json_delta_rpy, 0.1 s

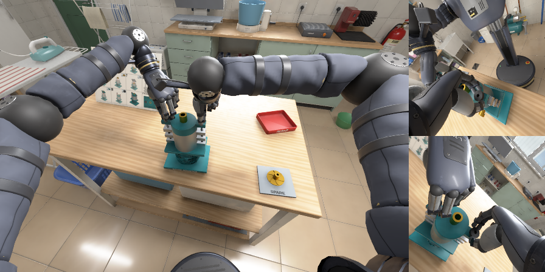R 526 -42 240, 1 1 -100, 99 -15 0, 23, tips 15 26 124, 24 64 126, 7 65 126, -10 40 66, -21 39 59. L 555 78 239, -1 -1 -100, 81 59 -1, 24, tips 15 -27 124, 24 -66 125, 6 -65 126, -10 -40 66, -22 -39 59. Base. Head -6 48. Camera 130 -8 587, 67 -7 -74, -11 -99 0

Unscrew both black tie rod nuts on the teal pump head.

{"right": {"position": {"x": 0.3, "y": -0.1, "z": 0.7}, "rotation": {"roll": 0.2, "pitch": 0.3, "yaw": -6.3}, "grip": 0.08, "index": {"index_x": 0.0, "index_y": -1.7, "index_z": 0.1}, "middle": {"middle_x": 0.0, "middle_y": 4.3, "middle_z": 0.3}}, "left": {"position": {"x": 0.0, "y": 0.1, "z": -0.7}, "rotation": {"roll": -0.1, "pitch": -0.3, "yaw": -6.6}, "grip": 0.21, "thumb": {"thumb_x": 0.1, "thumb_y": 4.0, "thumb_z": 0.1}, "index": {"index_x": 0.0, "index_y": 1.9, "index_z": 0.0}, "middle": {"middle_x": 0.0, "middle_y": -3.1, "middle_z": 0.1}}}
